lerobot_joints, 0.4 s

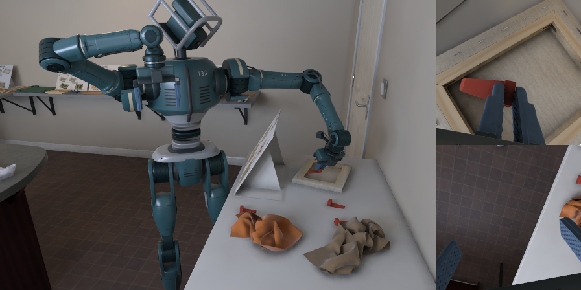R joints 127 40 -92 117 -55 97 -102, 328 -128 417, 0 0 -100, 0 100 0, 110. L joints 75 84 -113 87 -88 87 3, 219 543 56, -57 0 -82, -1 100 1, 11. Torso joints 504. Base. Camera 1338 -196 649, -91 23 -35, 26 97 -3
{"right_j1.pos": 127.1, "right_j2.pos": 40.4, "right_j3.pos": -92.3, "right_j4.pos": 116.6, "right_j5.pos": -54.9, "right_j6.pos": 96.6, "right_j7.pos": -102.3, "right_grip.pos": 100, "left_j1.pos": 75.5, "left_j2.pos": 83.8, "left_j3.pos": -112.9, "left_j4.pos": 86.6, "left_j5.pos": -87.8, "left_j6.pos": 87.2, "left_j7.pos": 3.0, "left_grip.pos": 10, "t1.pos": 504.5, "forward.pos": 0.0, "left.pos": 0.0, "turn_left.pos": 0.0}

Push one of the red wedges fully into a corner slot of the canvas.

{"right_j1.pos": 127.1, "right_j2.pos": 40.4, "right_j3.pos": -92.3, "right_j4.pos": 116.5, "right_j5.pos": -54.9, "right_j6.pos": 96.6, "right_j7.pos": -102.3, "right_grip.pos": 100, "left_j1.pos": 74.1, "left_j2.pos": 82.7, "left_j3.pos": -113.3, "left_j4.pos": 86.2, "left_j5.pos": -87.1, "left_j6.pos": 85.0, "left_j7.pos": 3.2, "left_grip.pos": 9, "t1.pos": 504.4, "forward.pos": -0.1, "left.pos": 0.0, "turn_left.pos": 0.0}
